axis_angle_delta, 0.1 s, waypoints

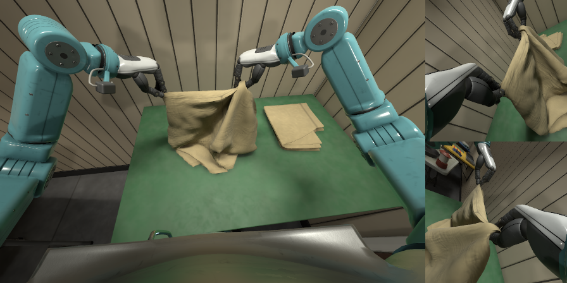R 525 -121 319, 12 19 -97, 53 82 22, 0, tips 21 43 123, 23 60 128, 3 49 125. L 513 132 318, 16 -15 -98, -73 65 -22, 0, tips 24 -46 121, 23 -58 128, 5 -37 120. Base. Head -4 54. Camera 130 -5 585, 58 -4 -81, -7 -100 0

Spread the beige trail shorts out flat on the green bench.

right position: 0.5 -1.0 4.6; rotation: -0.87 0.45 -0.19 1.0; gripper: 0.1; thumb: -0.1 2.6 -1.4; index: -0.5 -3.4 -1.5; middle: 0.1 -1.0 -0.6
left position: 0.1 1.0 5.0; rotation: 0.51 0.74 0.44 0.7; thumb: -0.5 -1.9 -1.1; index: -0.5 3.3 -1.5; middle: 0.0 0.0 -0.1
base: 0.0 0.0 0.0
